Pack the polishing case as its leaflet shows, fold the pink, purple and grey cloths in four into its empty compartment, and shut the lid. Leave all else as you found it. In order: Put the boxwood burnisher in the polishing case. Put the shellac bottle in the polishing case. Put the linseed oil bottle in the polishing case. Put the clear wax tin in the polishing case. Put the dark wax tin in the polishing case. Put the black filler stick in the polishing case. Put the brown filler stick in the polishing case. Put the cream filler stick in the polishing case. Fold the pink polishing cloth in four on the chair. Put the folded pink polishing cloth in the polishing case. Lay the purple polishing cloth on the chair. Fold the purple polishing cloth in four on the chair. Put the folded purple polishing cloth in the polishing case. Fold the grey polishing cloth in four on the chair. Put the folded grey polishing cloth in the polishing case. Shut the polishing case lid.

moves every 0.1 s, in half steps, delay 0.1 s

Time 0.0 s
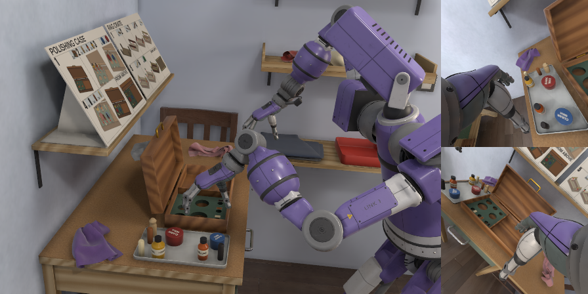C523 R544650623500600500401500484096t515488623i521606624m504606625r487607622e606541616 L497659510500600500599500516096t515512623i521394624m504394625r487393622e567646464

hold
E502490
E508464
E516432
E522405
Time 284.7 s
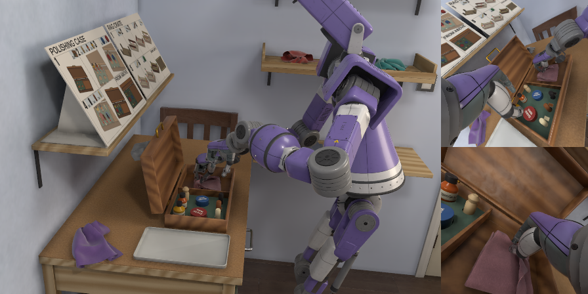C523 R487699625474597503404474510000t515540623i516555624m507545563r490543556e592657655 L504655561488598513567518428024t515481624i515426625m506457574r490460566e568612476

R496506501499500494500
R492508500499500488500
R488508501499500486500e470488503
R490506500500500490500t501512496i502489496m500500502r500499502
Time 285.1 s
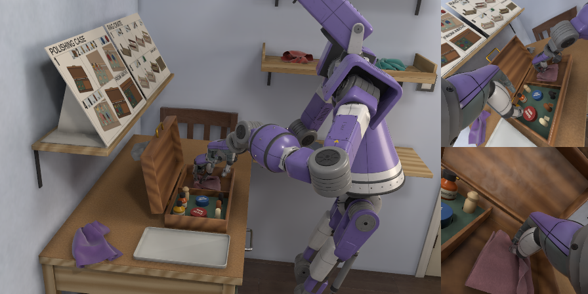C523 R486701625482598502402482510000t515540623i516555624m507545563r490543556e587655655 L504655561488598513567518428024t515481624i515426625m506457574r490460566e568612476

R494502501t500501499i500499499m500500504r500499505
R496500499499500496500t500493501i499505501m500497508r500498509
R494500499t500493501i499506501m500499508r500498508
R494500501500500498500t500489501i499509501r500499505
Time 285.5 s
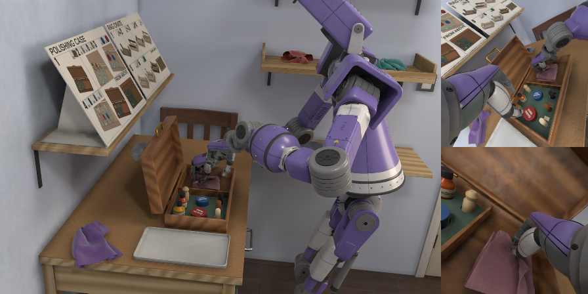C523 R485701625485599502402485510000t515535624i516559625m507543571r490540564e585655654 L504655561488598513567518428024t515481624i515426625m506457574r490460566e568612476

R496500501499500496500t500495501i499504501m499501503
R496500501t500491501i499506500m499500502
R494498499500500498500t500494501i500502500
R494498499501500496500t500490500i500506500m500500501
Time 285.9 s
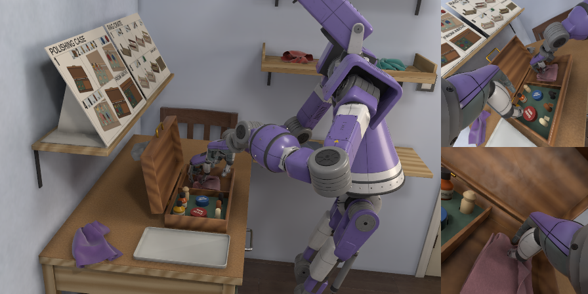C523 R484701626487599501401487510011t515528625i515565625m506543574r490540566e583654654 L504655561488598513567518428024t515481624i515426625m506457574r490460566e568612476

R496496501t500494500i500502500
R498494500500500498500t500491499i500506500
R496490501500500498500t500499500i500503500
R496484501t500499500i500505500
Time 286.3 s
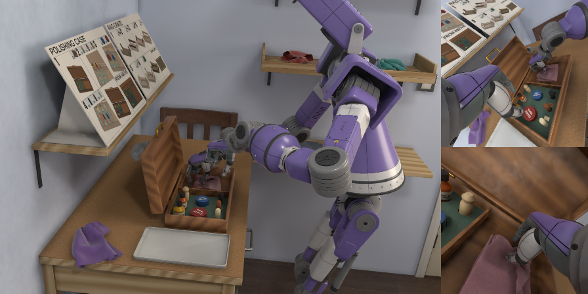C523 R483700626489599501401489510023t515519624i515570626m506544574r490540566e581653654 L504655561488598513567518428024t515481624i515426625m506457574r490460566e568612476

R496478501
R499472502
R501468504t500499500i499502500
R506462509500496502500
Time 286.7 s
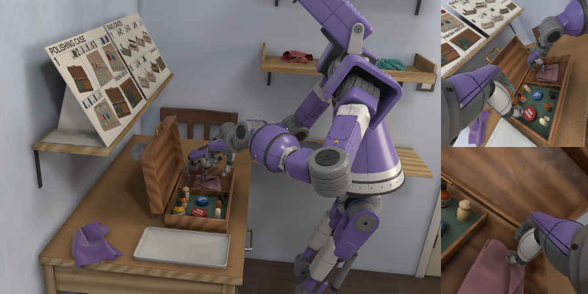C523 R483694626489599501401489510023t515520624i515573625m506544574r490540566e581653655 L504655561488598513567518428024t515481624i515426625m506457574r490460566e568612476

R512454518499490504500i500501500
R517450527499486504500
R518448531499486504500
R518448531499486506500
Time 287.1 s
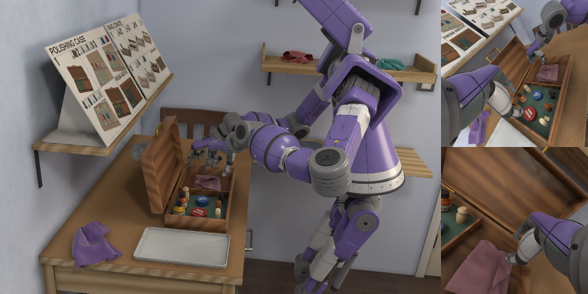C523 R486683631486599500401486502025t515519624i515574626m506544574r490540566e584651664 L504655561488598513567518428024t515481624i515426625m506457574r490460566e568612476

R517452529501486506500
R513466522500488502500
R510478514500492500500
R504488507e502492518
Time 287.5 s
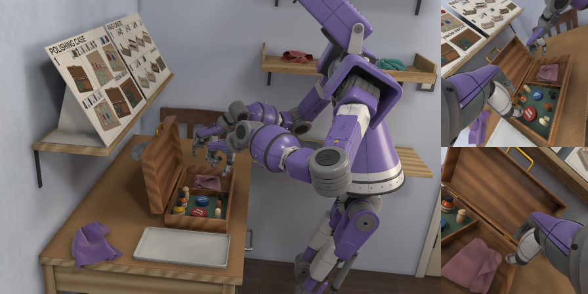C523 R489675636483599499402483493025t515519624i515574626m506544574r490540566e587649672 L504655561488598513567518428024t515481624i515426625m506457574r490460566e568612476

hold
hold
hold
E507499
E529496
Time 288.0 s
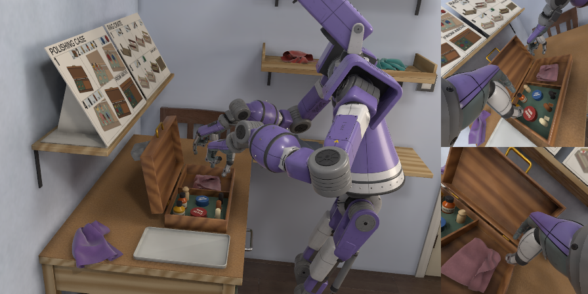C523 R489675636483599499402483493025t515519624i515574626m506544574r490540566e586648673 L504655561488598513567518428024t515481624i515426625m506457574r490460566e568612476

E560492
E594488
E621485
E637483
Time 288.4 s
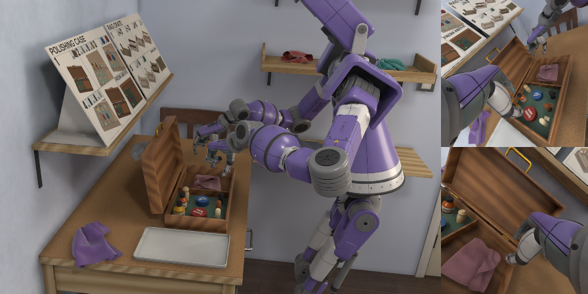C523 R489675636483599499402483493025t515519624i515574626m506544574r490540566e586648673 L504655561488598513567518428024t515481624i515426625m506457574r490460566e568612476

E641483
R500500500499500502500 E629484
E605487
R500500500500500500500 E571491
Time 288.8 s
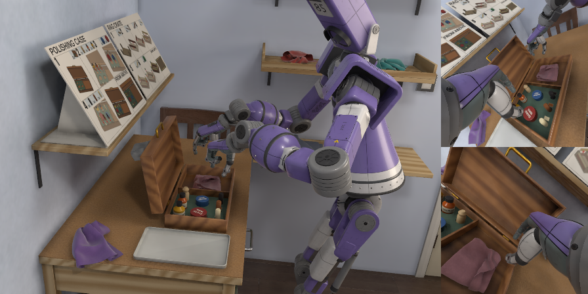C523 R489675636482598499402482493025t515519624i515574626m506544574r490540566e587648673 L504655561488598513567518428024t515481624i515426625m506457574r490460566e568612476

hold
hold
hold
hold
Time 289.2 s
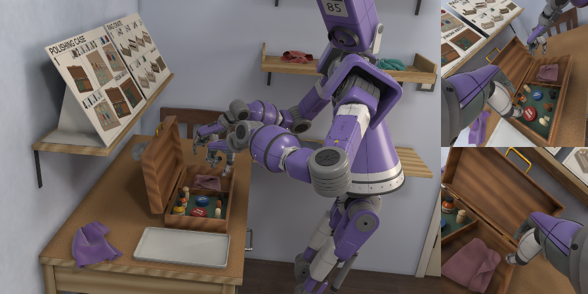C523 R489675636482598499402482493025t515519624i515574626m506544574r490540566e587648673 L504655561488598513567518428024t515481624i515426625m506457574r490460566e568612476

hold
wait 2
R503496503496500498500
R506492503490500498500
R511484506484502498500
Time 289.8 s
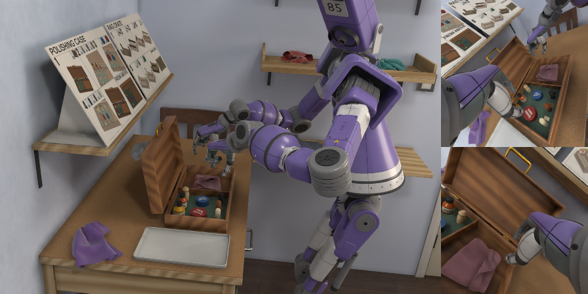C523 R489674636483598497402483493025t515519624i515574626m506544574r490540566e587648674 L504655561488598513567518428024t515481624i515426625m506457574r490460566e568612476

R515478508479502498500
R518474508473500498500
R517472509472500496500
R517472509472500496500
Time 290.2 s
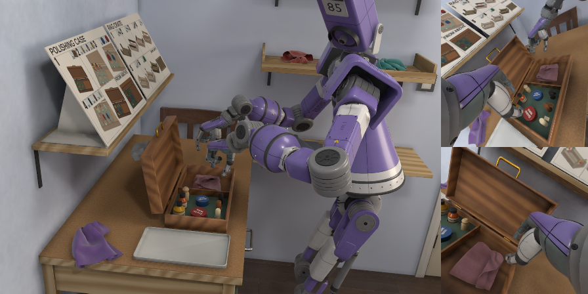C523 R493669637484597480401483497025t515519624i515574626m506544574r490540566e591647678 L504655561488598513567518428024t515481624i515426625m506457574r490460566e568612476

R517474509472502496500
R518474508472502496500
R518474508472500496500t500499500i500501500
R517474509472500496500
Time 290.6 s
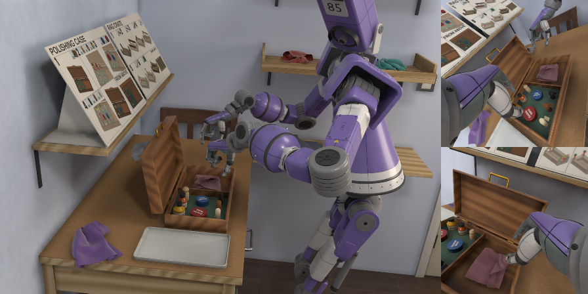C523 R497663638486591460401485501025t515519624i515574626m506544574r490540566e596646681 L504655561488598513567518428024t515481624i515426625m506457574r490460566e568612476

R517476509472502496500
R517474509472502496500
R518476508472500496500t500499500
R518474508472500496500
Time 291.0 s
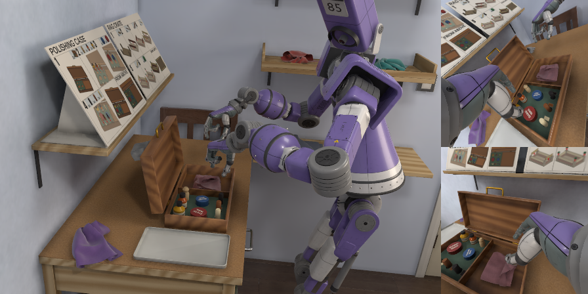C523 R501657639488581442401488505026t515518624i515575626m506544574r490540566e601645684 L504655561488598513567518428024t515481624i515426625m506457574r490460566e568612476

R518476508472500496500
R518476508472500496500
R518478508473502495500i499501500
R517476509472502496500
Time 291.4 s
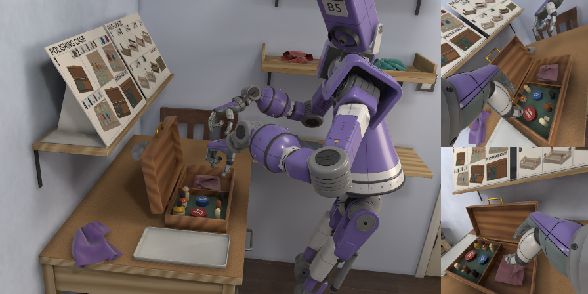C523 R505651640489567426401492507027t515518624i515575626m506544574r490540566e605645685 L504655561488598513567518428024t515481624i515426625m506457574r490460566e568612476

R518476508472500496500i500501500
R518476508472500496500
R517476506472500496500t500499500
R517478506472500496500
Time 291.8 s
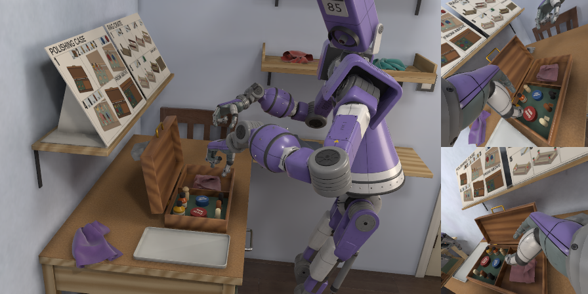C523 R509645641490550414401496510027t515518624i515576626m506544574r490540566e610646684 L504655561488598513567518428024t515481624i515426625m506457574r490460566e568612476

R515480505475502496500
R511486503483502497500
R507490502489500500500
R506496500494498500500
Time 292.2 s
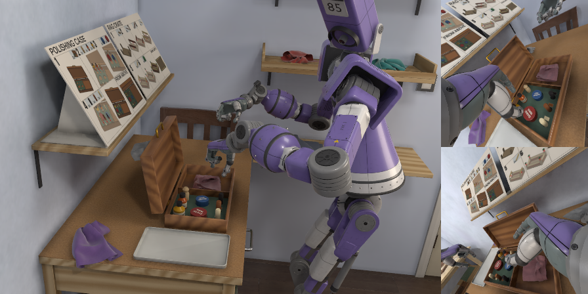C523 R512640642490536407401500511028t515517624i515576626m506544574r490540566e612648683 L504655561488598513567518428024t515481624i515426625m506457574r490460566e568612476

hold
hold
hold
B501502500
B502507500
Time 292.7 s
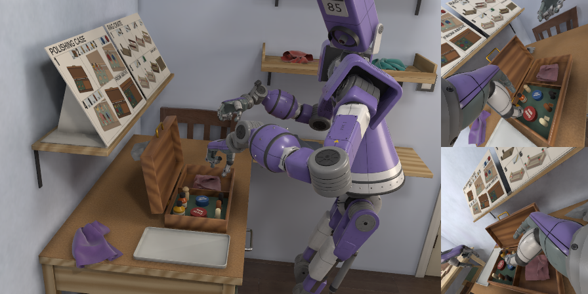C523 R512640642490534407401500510028t515517624i515576626m506544574r490540566e612648683 L504655561488598513567518428024t515481624i515426625m506457574r490460566e568612475

B505515500
B507522500
B509528500
R497500497 B509531500
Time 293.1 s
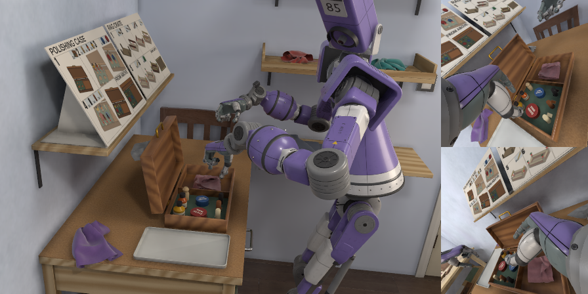C523 R509640635490534407401500510028t515517624i515576626m506544574r490540566e608648674 L501655554488598513567518428024t515481624i515426625m506457574r490460566e564612467

B510531500
B509530500
B508527500
B506521500
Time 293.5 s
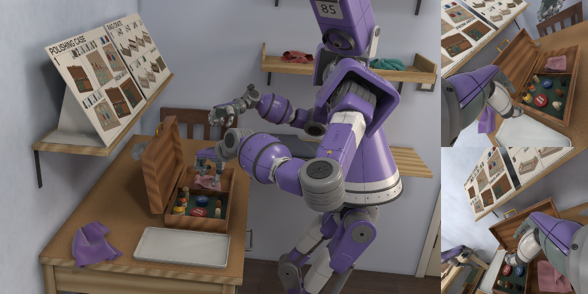C523 R502640622490534407401500510028t515517624i515576626m506544574r490540566e602648662 L494655541488598513567518428024t515481624i515426625m506457574r490460566e558612455

B505514500
B502506500
hold
hold
